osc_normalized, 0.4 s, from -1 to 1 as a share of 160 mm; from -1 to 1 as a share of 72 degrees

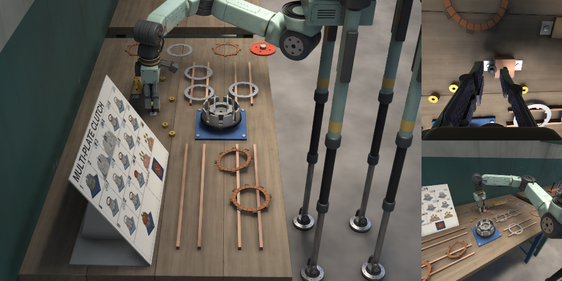R 704 168 55, 3 -8 -100, 0 -100 8, 26. Base. Camera 490 1706 1052, 2 -80 -60, -100 -1 -1

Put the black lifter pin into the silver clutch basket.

[0.003, -0.010, -0.011, -0.021, 0.013, -0.008, 0.56, 0.000, 0.000, 0.000]
